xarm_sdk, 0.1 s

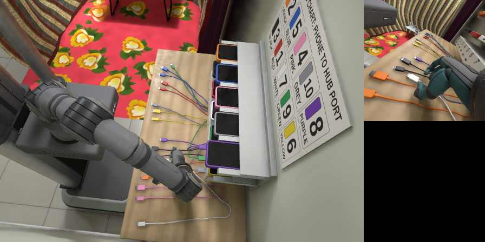R 423 -78 31, -34 6 -94, 9 100 3, 14, tips 14 20 91, 14 58 92, 5 37 62. Base. Camera 459 -325 832, -1 46 -89, 99 10 4
arm.set_servo_cartesian([422.7, -78.3, 31.0, 178.0, -19.9, 175.5])
arm.set_gripper_position(150)
arm.move_thumb(14.3, 20.4, 90.6)
arm.move_index(14.1, 57.9, 91.7)
arm.move_middle(5.5, 36.6, 62.5)
base.move(0.0, 0.0, 0.0)

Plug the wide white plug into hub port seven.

arm.set_servo_cartesian([422.6, -77.9, 27.2, 177.7, -20.2, 176.5])
arm.set_gripper_position(149)
arm.move_thumb(14.0, 20.3, 91.2)
arm.move_index(13.7, 58.6, 91.8)
arm.move_middle(5.5, 36.6, 61.7)
base.move(0.3, 0.0, 0.0)
